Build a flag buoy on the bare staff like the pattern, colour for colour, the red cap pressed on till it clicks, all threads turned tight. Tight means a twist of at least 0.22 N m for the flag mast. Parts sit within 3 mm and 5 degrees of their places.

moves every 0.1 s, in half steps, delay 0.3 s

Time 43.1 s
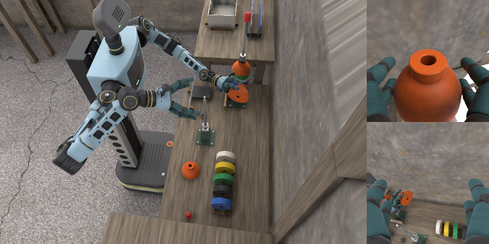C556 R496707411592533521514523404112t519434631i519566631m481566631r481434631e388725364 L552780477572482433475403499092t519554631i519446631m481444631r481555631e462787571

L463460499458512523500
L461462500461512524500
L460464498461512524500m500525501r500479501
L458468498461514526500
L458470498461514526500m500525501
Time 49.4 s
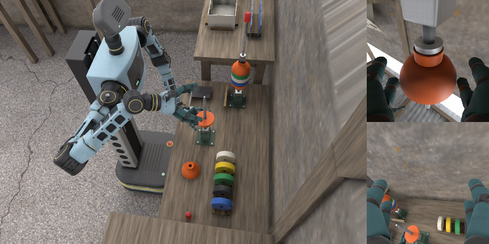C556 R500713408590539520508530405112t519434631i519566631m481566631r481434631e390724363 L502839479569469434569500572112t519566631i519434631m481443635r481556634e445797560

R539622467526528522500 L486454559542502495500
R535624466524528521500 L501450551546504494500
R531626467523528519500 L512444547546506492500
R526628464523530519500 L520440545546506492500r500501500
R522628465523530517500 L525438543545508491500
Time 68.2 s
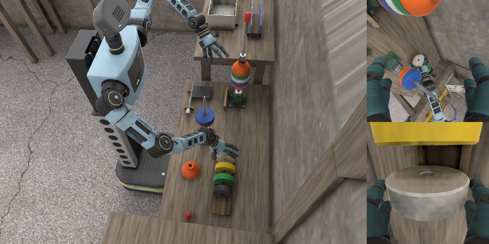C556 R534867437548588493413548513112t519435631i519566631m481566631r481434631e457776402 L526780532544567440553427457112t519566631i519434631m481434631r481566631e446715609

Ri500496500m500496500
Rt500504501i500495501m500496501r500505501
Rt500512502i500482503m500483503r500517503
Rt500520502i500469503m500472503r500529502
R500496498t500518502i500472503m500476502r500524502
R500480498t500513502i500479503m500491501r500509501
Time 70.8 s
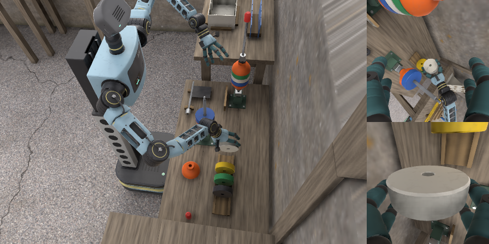C556 R537835439546588511412544517099t519443631i519558632m481552633r481449633e456763386 L526780532544567440553427457112t519566631i519434631m481434631r481566631e446715609

R508386525546490503500t500507501i500488502m500505499r500495499
R505386528547490505500t500505501i500492502m500510499r500490499
R499388529547490505500t500503501i500494501m500511499r500488499
R492390533547490505500t500502501i500496501m500510499r500490499
R486392535547490505500
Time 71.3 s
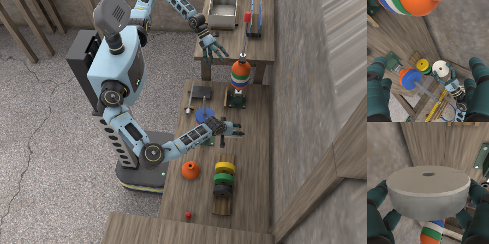C556 R540812444542580542409535524098t519443631i519558632m481544634r481458634e453755379 L526780532544567440553427457112t519566631i519434631m481434631r481566631e446715609

R478398536547490505500t500507501i500490502m500498500r500502500
R473404538547490505500t500512502i500482503m500488501r500512501
R463412540547490505500t500519502i500471502m500476501r500524501
R457420542547488505500m500480501r500520500
R451430541545488505500t500513502i500478502m500493500r500507500
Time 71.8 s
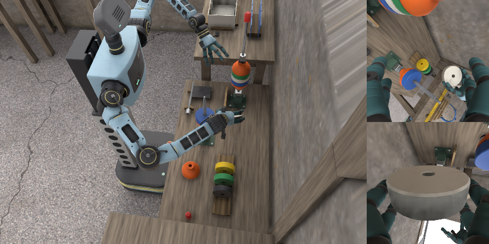C556 R538788452536563569407523528099t519443631i519558631m481553634r481449633e451753376 L526780532544567440553427457112t519566631i519434631m481434631r481566631e446715609

R444440541545488505500t500509501i500485502m500507500r500492500
R439452543545488505500t500506501i500489502m500515499r500485500
R434464542546486503500t500504501i500492502m500516499r500484499
R431476538546486503500t500503501i500495501m500513498r500487499
R429486537544484503500t500502501i500496501m500510499r500490499
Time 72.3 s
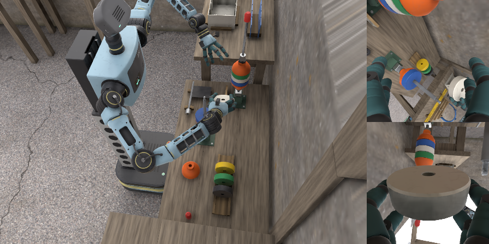C556 R528772461527537589404510526098t519444631i519558632m481538635r481463634e447757375 L526780532544567440553427457112t519566631i519434631m481434631r481566631e446715609

R426498535542484502500t500504501i500494501m500504499r500496499
R428510535535486501500t500508502i500487503m500495501r500505501
R447524526525490500500t500514502i500478503m500484502r500516501
R467534515t500519502i500471502m500477501r500523501
R485528506t500518502i500472502m500482501r500518500
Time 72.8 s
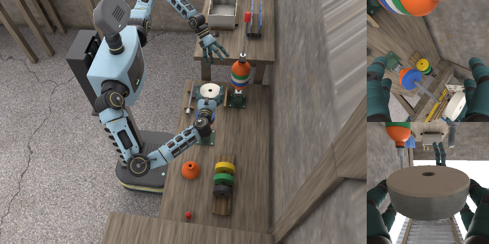C556 R513767469517508598401501517100t519443631i519558631m481554633r481448633e439766375 L526780532544567440553427457112t519566631i519434631m481434631r481566631e446715609

Rt500516501i500475501m500492499r500508499
Rt500511501i500482502m500506499r500494499
Rt500508501i500487502m500513499r500487500
Rt500505501i500490502m500516499r500484500
R498500499t500503501i500494501m500515499r500485499
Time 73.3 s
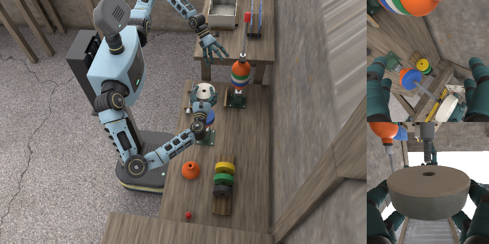C556 R508772472514500599401500514097t519444631i519558631m481533635r481469634e434773378 L526780532544567440553427457112t519566631i519434631m481434631r481566631e446715609

R500512498t500503501i500495501m500512498r500488498
R500524498501500498500t500502500i500496500m500508498r500492498
R498536499t500504501i500494501m500503499r500497499
R498540499t500506501i500490502m500497500r500503500
R498544499t500505501i500492502m500498501r500502501
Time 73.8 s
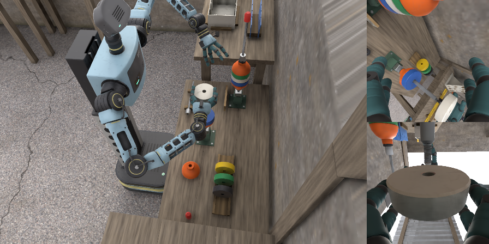C556 R508773472514500599401500514100t519443631i519559631m481552633r481449633e434773378 L526780532544567440553427457112t519566631i519434631m481434631r481566631e446715609

R498544499t500504501i500494502m500501500r500499500
R498544499t500503501i500496501m500503500r500497500
R498548499t500502500i500496501m500504499r500496499
R498564500t500504501i500493502m500501500r500499500
R498582500t500507501i500488502m500494501r500506501
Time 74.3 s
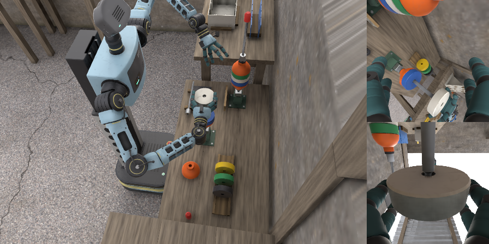C556 R508782472514499599401500514100t519443631i519559631m481553633r481448633e433776380 L526780532544567440553427457112t519566631i519434631m481434631r481566631e446715609

R500602498
R498612499
R498602499t500506501i500491502m500499500r500501500
R498582500t500504501i500493501m500503499r500497499
R498556500t500503501i500495501m500505499r500495499
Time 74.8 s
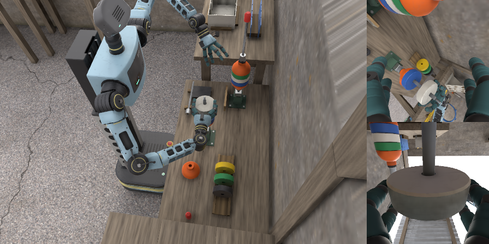C556 R508799472513498599401500513099t519443631i519558631m481550633r481451633e432781385 L526780532544567440553427457112t519566631i519434631m481434631r481566631e446715609

R498536500t500502500i500496500m500503499r500497499
R498520499500500500500t500501500i500498500m500499500r500501500
R498510499t500499500i500501500m500498501r500502501
Rt500497500i500503500m500501501r500499501
Rt500495500i500505501m500504501r500496501
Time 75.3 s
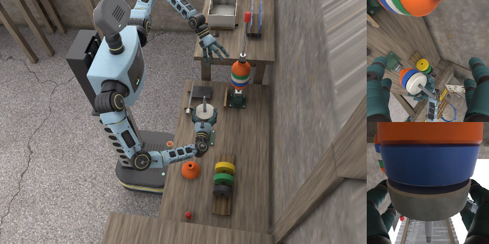C556 R508814472514499599401500514100t519443631i519559631m481553633r481448632e433786392 L526780532544567440553427457112t519566631i519434631m481434631r481566631e446715609

Rt500492501i500506501m500510500r500488500
Rm500510499r500488499
Rt500497500i500502500m500509498r500490498
R497500497
R495500481r500497499
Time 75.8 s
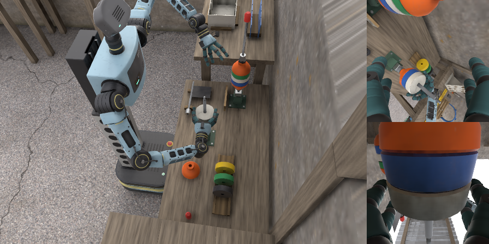C556 R508815472513498599401500513112t519435631i519565631m481558634r481442634e434787393 L526780532544567440553427457112t519566631i519434631m481434631r481566631e446715609

R492498461m500502499r500498499
R488498431
R485498409
R486502398496502501500
R489504400488504501500
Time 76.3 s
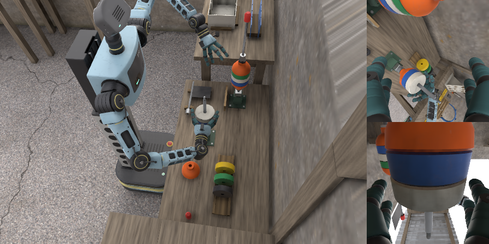C556 R507815468514498599401500514112t519434631i519566631m481565632r481435632e433786392 L526780532544567440553427457112t519566631i519434631m481434631r481566631e446715609

R495508415476506502500
R498512428463508501500
R503518437457508501500
R505520439454508499500
R509524438454508497500
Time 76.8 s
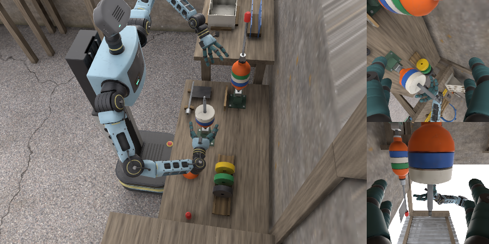C556 R505816448516508598401501516112t519434631i519566631m481566631r481434631e428781383 L526780532544567440553427457112t519566631i519434631m481434631r481566631e446715609

R511526437453508495500
R511530437453508493500
R511530439453508493500
R510532442453508493500
R513532445452508492500
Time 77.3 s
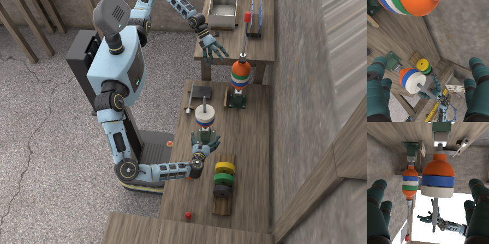C556 R507822434523540589403509521112t519434631i519566631m481566631r481434631e425772374 L526780532544567440553427457112t519566631i519434631m481434631r481566631e446715609

R513534447452508492500
R514534449452508492500
R513534453454510491500
R514534457454510491500
R513532462454510491500
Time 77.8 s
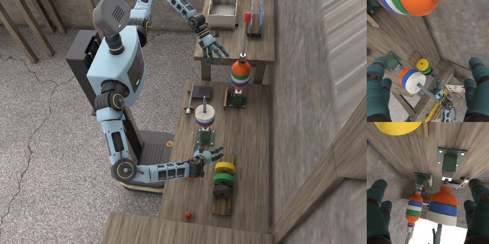C556 R511830422530566569405522521112t519434631i519566631m481566631r481434631e425765369 L526780532544567440553427457112t519566631i519434631m481434631r481566631e446715609

R512532466452510492500
R513532470452512492500
R512532474454512491500
R513528478454514491500
R512528482454514491500
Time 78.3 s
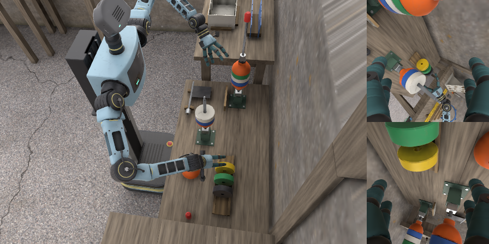C556 R514838412539583540408534518112t519434631i519566631m481566631r481434631e426761368 L526780532544567440553427456112t519566631i519434631m481434631r481566631e446715609

R513526486455516493500
R512526489457516492500
R512524489466516494500
R510522491474512496500
R505516495485508498500
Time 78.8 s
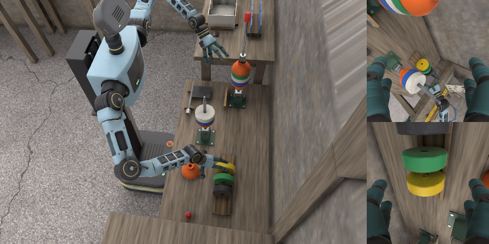C556 R517845407547588504412546513112t519434631i519566631m481566631r481434631e429766372 L526780532544567440553427456112t519566631i519434631m481434631r481566631e446715609

hold
hold
hold
hold
R508516498
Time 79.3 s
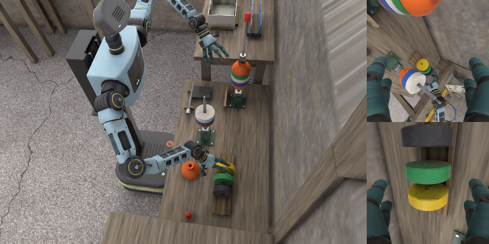C556 R519848406549587491414550513112t519434631i519566631m481566631r481434631e431770375 L526780532544567440553427456112t519566631i519434631m481434631r481566631e446715609

R520534497
R530554496500498500500
R536564497
R534562495
R530554495
R525544494
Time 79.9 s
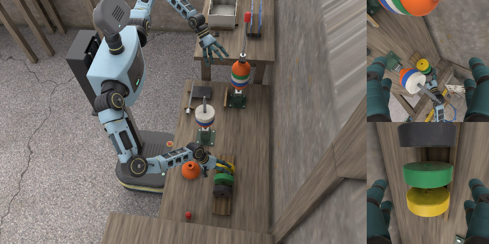C556 R522853405549587491414549513112t519434631i519566631m481566631r481434631e434773378 L526780532544567440553427457112t519566631i519434631m481434631r481566631e446715609

R519536495
R512524497
hold
hold
Rt500505500i500495500m500495500r500505500
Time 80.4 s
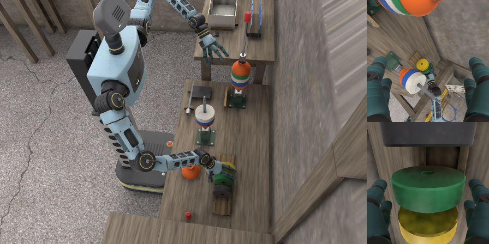C556 R529865404549587492414549512112t519434631i519566631m481566631r481434631e440778386 L526780532544567440553427457112t519566631i519434631m481434631r481566631e446715609

hold
Rt500505500i500495500
Rt500505500i500495500m500496500r500504500
Rt500501500i500499500m500499500r500501500
Rt500508502i500487503m500487503r500513503
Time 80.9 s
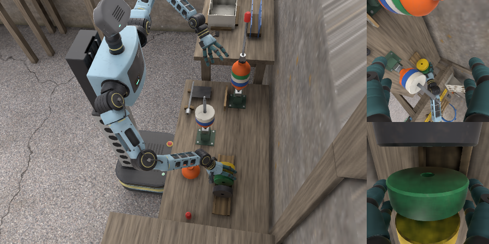C556 R529867404549587492414549512109t519438631i519563631m481562631r481438631e441779387 L526780532544567440553427457112t519566631i519434631m481434631r481566631e446715609

Rt500521502i500468502m500468502r500532502
Rt500533501i500451498m500452497r500549497
R500496500t500531500i500453497r500539495
R500480500t500524502i500462500m500485498r500515498e503488489
R500458500t500515502i500474502m500512502r500487502
R498428500t500510502i500482502m500525504r500475504
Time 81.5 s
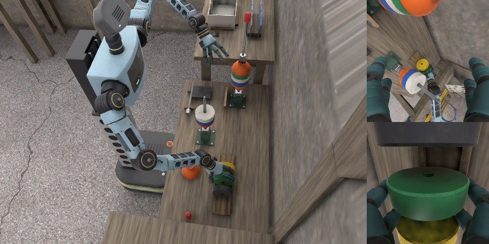C556 R529867404549587492414549512097t519444632i519557632m481534634r481466634e441779387 L526780532544567440553427457112t519566631i519434631m481434631r481566631e446715609

R498408500t500507501i500487502m500527502r500473502 L496498501
R498408500t500505501i500491502m500522500r500479500
R498424499t500503501i500494502m500516499r500484499
R500452498t500502501i500496501m500512499r500488499
Rt500504501i500493501m500505499r500495499
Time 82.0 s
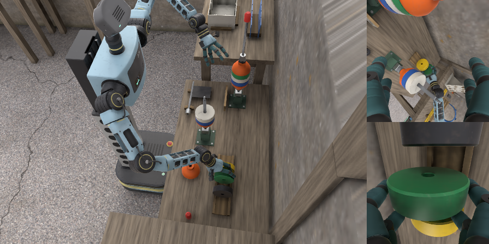C556 R529857404549587491414550512098t519443632i519558632m481535635r481465634e439774382 L526780532544567440553427457112t519566631i519434631m481434631r481566631e446715609

Rt500509501i500486502m500494500r500506500
Rt500517502i500474502m500480500r500520500
Rt500523502i500464501m500471499r500529499
R498496500t500517502i500473502m500485500r500515500
R499484502504498499500t500511501i500482502m500503500r500497500
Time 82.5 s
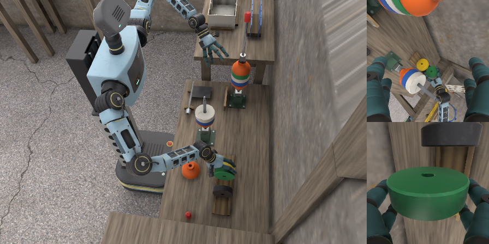C556 R529847404549587492414549512099t519443632i519558632m481550634r481450633e438771378 L526780532544567440553427457112t519566631i519434631m481434631r481566631e446715609

R501468504510498499500t500507501i500487502m500516500r500484500
R501446506520496499500t500504501i500491502m500519500r500481500
R504428509529494499500t500503501i500494501m500516499r500484499
R506414515537492499500t500502501i500496501m500512499r500488499
R505406519541490500500t500502501i500497501m500508499r500491499
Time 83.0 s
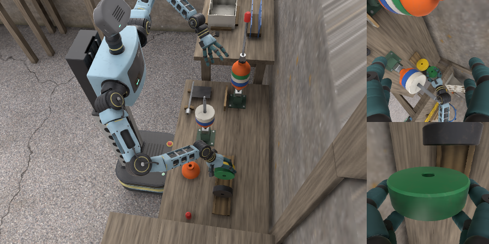C556 R530845405549587494414549512098t519443631i519558632m481536634r481465634e438770377 L526780532544567440553427457112t519566631i519434631m481434631r481566631e446715609

R505398526546490501500t500505501i500492502m500499500r500501500
R502392531548490500500t500510502i500484503m500491501r500510501
R499388537548490500500t500517502i500474502m500479501r500521501
R496386542548490500500t500519502i500470502m500478500r500522500
R494386549546490503500t500518501i500473501m500485499r500514499
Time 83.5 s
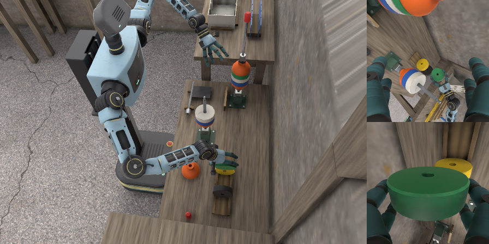C556 R531827409549585519413545520100t519442631i519558632m481552633r481447633e434762371 L526780532544567440553427457112t519566631i519434631m481434631r481566631e446715609

R492386556546490503500t500513501i500480501m500501499r500499499e500480492
R487390563546488503500t500509501i500486501m500511499r500489499
R482394568548488502500t500506501i500489502m500516500r500485500
R478400574548488502500t500504501i500491502m500514500r500486500
R474406577549488504500t500503501i500493501m500512499r500488499
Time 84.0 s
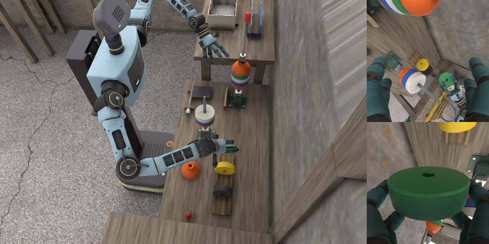C556 R530803419545574549411536528097t519444631i519558631m481531634r481469633e432757368 L526780532544567440553427457112t519566631i519434631m481434631r481566631e446715609

R471414582547488505500t500502501i500494501m500509499r500491499
R468422585547488505500i500496501m500507499r500493499
R463434588547488505500t500502501m500505499r500495499
R459444589547486505500t500504500i500495501m500501499r500499499
R459456589547484505500t500507501i500489502m500495500r500505500
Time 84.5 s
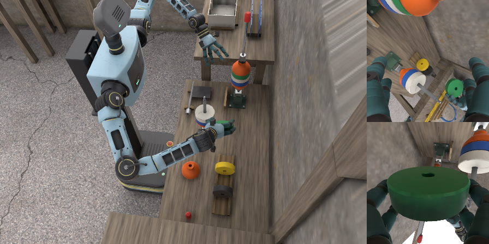C556 R525780437538552577407522531100t519442631i519558631m481551633r481449633e433757368 L526780532544567440553427457112t519566631i519434631m481434631r481566631e446715609

R456466588544484503500t500510501i500484502m500489501r500511501
R457476583544484503500t500507501i500488502m500493501r500506501
R455486582542484504500t500505501i500491502m500499500r500500501
R456498577540484504500t500503501i500493502m500505500r500495500
R457510573533484502500t500503501i500495501m500507499r500494499
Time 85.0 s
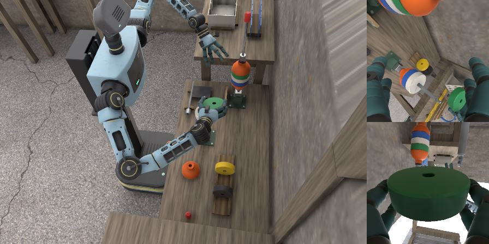C556 R517770454528527592404509527099t519443631i519558631m481550632r481451632e433763371 L526780532544567440553427457112t519566631i519434631m481434631r481566631e446715609

R466524554523488500500t500502501i500496501m500506499r500495499
R479532532m500505499r500496499
R491526513r500497499
hold
Rt500505501i500493502m500498501r500502501
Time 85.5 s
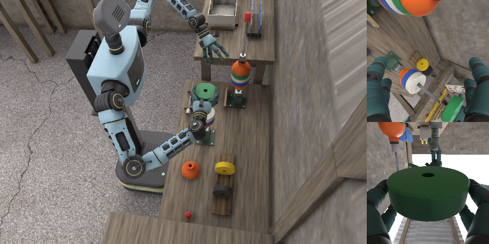C556 R508769471517502598402501517100t519442631i519558631m481552632r481448632e432774379 L526780532544567440553427457112t519566631i519434631m481434631r481566631e446715609

Rt500506501i500491502m500495501r500504501
R498500499r500505501
R498502499t500506501i500490502m500496501r500504501
R497514497t500505501i500491502m500498500r500502500
R497526497502500501500t500504501i500493502m500501500r500499500
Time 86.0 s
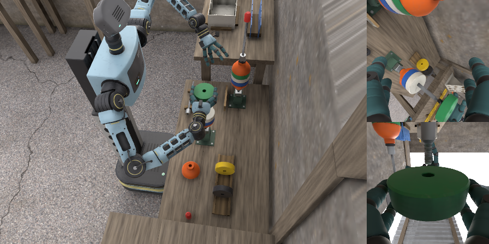C556 R508773472516500599401501516099t519443631i519558631m481553632r481448632e432777380 L526780532544567440553427457112t519566631i519434631m481434631r481566631e446715609

R497538497t500503500i500495501m500503499r500497499
R497542497t500502500m500505499r500495499
R498546499i500496501
R498546499m500504499r500496499
R498548499i500497500
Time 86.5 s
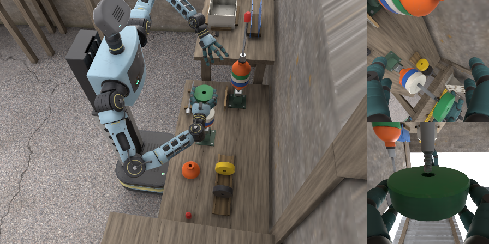C556 R507776472516499599401500516099t519443631i519559631m481550633r481450633e431778381 L526780532544567440553427457112t519566631i519434631m481434631r481566631e446715609

R498554499t500502501
R498572500
R498592499i500498501m500501500r500499500
R496594499t500501500
R498582499t500502500i500495501m500499500r500501500
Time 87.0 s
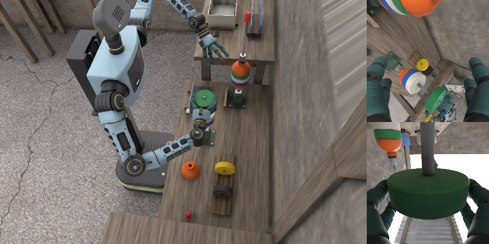C556 R507787472516499599401500516100t519442631i519559631m481555632r481445632e429781384 L526780532544567440553427457112t519566631i519434631m481434631r481566631e446715609

R498560499t500505501i500491502m500495501r500505501
R498540499i500492502
R498522499t500501500i500498500m500499500r500501500
R498510499t500498500i500502500m500504500r500496500
R498504499t500496500i500504500m500507499r500493499
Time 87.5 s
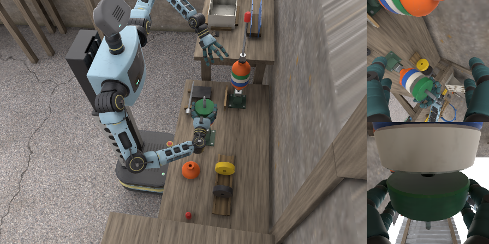C556 R507805472516499599401500516100t519442631i519558631m481555632r481445632e429787391 L526780532544567440553427457112t519566631i519434631m481434631r481566631e446715609

Rt500495500i500506500m500509499r500491499
Rt500493500i500506500m500510499r500490499
Rt500495500
Rr500495500
R499500496m500502500
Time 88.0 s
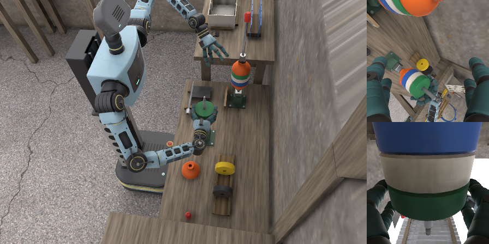C556 R507808472516499599401500516107t519438631i519562631m481558632r481442632e429787392 L526780532544567440553427457112t519566631i519434631m481434631r481566631e446715609

R496500483
R493498463
R488498435
R482498412t500507500i500493500m500494500r500506500
R479502400498500499500t500513500i500487500m500488500r500512500
